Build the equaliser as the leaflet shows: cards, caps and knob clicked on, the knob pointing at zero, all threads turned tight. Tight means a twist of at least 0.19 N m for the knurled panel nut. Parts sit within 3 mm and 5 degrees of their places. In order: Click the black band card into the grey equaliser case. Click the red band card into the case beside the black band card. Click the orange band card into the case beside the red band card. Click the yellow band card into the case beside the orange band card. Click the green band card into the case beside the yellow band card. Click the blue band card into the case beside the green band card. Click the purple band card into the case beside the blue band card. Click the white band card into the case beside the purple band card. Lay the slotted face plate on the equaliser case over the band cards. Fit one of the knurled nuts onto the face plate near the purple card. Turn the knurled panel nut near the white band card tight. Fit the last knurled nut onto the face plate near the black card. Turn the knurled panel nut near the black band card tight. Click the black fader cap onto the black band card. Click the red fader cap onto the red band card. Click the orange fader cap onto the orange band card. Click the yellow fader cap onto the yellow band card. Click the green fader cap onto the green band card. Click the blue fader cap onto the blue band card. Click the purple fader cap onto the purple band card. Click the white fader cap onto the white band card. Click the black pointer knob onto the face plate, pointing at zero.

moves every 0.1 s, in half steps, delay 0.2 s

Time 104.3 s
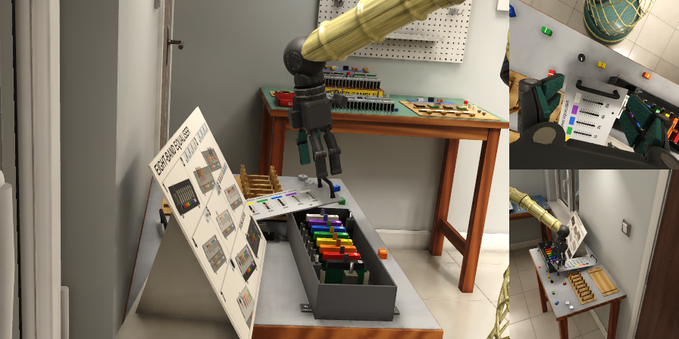C515 R540597602523597501523496403100e611482539

R516522492
R516530492
R511532495
R508528498
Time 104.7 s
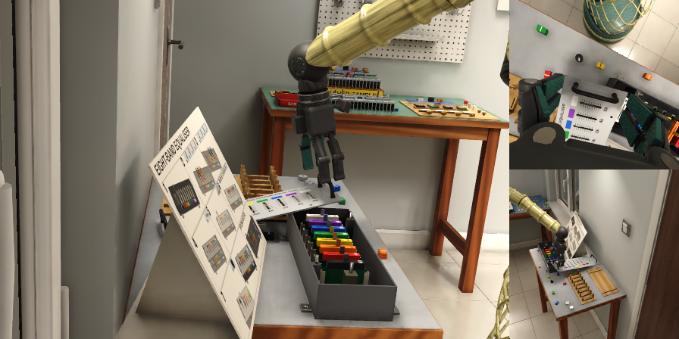C515 R542600601522598501523496403100e612483538

R505520502
R504512500
Re502508495
hold
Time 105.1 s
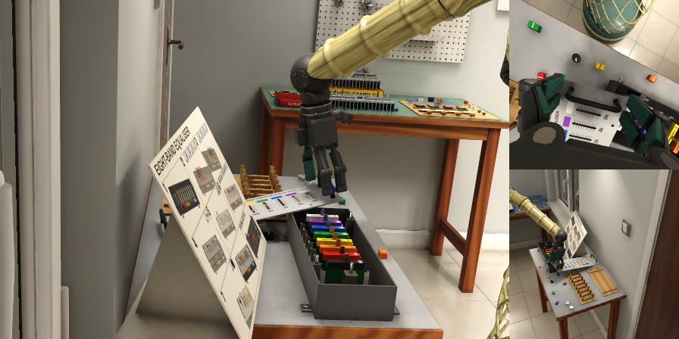C515 R544606601522598501523496403100e611485538

hold
R501498502500500500474
hold
hold
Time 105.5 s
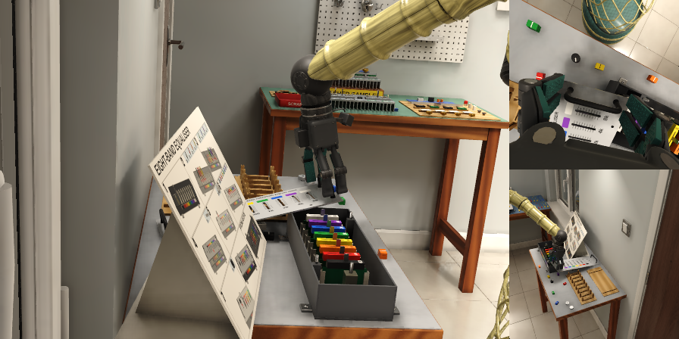C515 R544606601522598501523496403100e611486537

hold
hold
hold
R502500499499500503500
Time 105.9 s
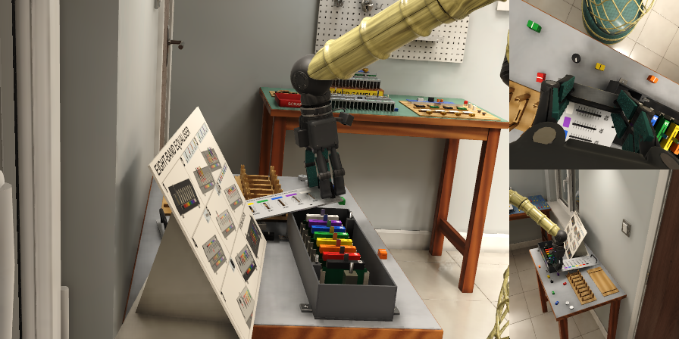C515 R544606601522598501523496403074e611486537

R502500499498500505500
R502500499499500507500
R500500500499502507500
R500500500496502506500
R501500502496500506500
